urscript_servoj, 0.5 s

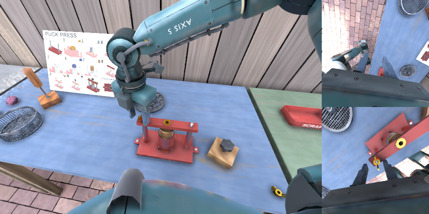R joints 123 10 -118 102 -60 66 121, 390 0 1011, 0 -1 -100, -69 -72 1, 44. L joints 120 69 -86 116 -64 113 -57, 340 306 1157, -1 -1 -100, 94 -34 -1, 40. Torso joints 397. Base. Camera 109 -16 1328, 70 -13 -71, -18 -98 0
servoj([2.1509, 0.1707, -2.0545, 1.7841, -1.0399, 1.1544, 2.1153]) # right
rq_move(153) # right
servoj([2.0980, 1.2060, -1.5076, 2.0176, -1.1191, 1.9803, -1.0029]) # left
rq_move(162) # left
set_torso([0.397])
set_base([0.000, 0.000, 0.0000])

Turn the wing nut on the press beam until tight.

servoj([2.0722, 0.1120, -1.9816, 1.5951, -1.0596, 1.2642, 1.7184]) # right
servoj([2.0974, 1.2048, -1.5081, 2.0169, -1.1196, 1.9798, -1.0028]) # left
